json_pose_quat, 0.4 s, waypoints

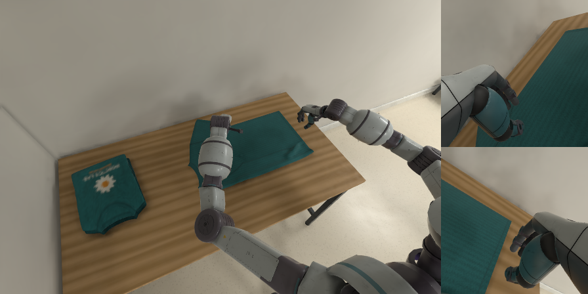R 871 -276 90, 4 0 -100, 100 1 4, 33, tips 21 31 153, 30 85 154, 6 85 155. L 949 193 95, 7 -3 -100, -89 44 -8, 33, tips 21 -31 153, 30 -84 155, 6 -85 155. Base. Camera 195 528 1080, 55 -23 -81, -34 -94 3
{"right": {"position": [0.871, -0.276, 0.090], "rotation": [0.014, 0.704, 0.710, 0.014], "gripper": 0.033, "thumb": [0.021, 0.031, 0.153], "index": [0.030, 0.085, 0.154], "middle": [0.006, 0.085, 0.155]}, "left": {"position": [0.949, 0.193, 0.095], "rotation": [0.023, -0.527, 0.849, -0.033], "gripper": 0.033, "thumb": [0.021, -0.031, 0.153], "index": [0.030, -0.084, 0.155], "middle": [0.006, -0.085, 0.155]}, "base": [0.000, 0.000, 0.000]}

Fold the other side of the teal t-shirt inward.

{"right": {"position": [0.874, -0.276, 0.088], "rotation": [0.014, 0.704, 0.710, 0.011], "gripper": 0.034}, "left": {"position": [0.952, 0.193, 0.092], "rotation": [0.023, -0.528, 0.848, -0.033]}, "base": [0.074, 0.012, 0.034]}
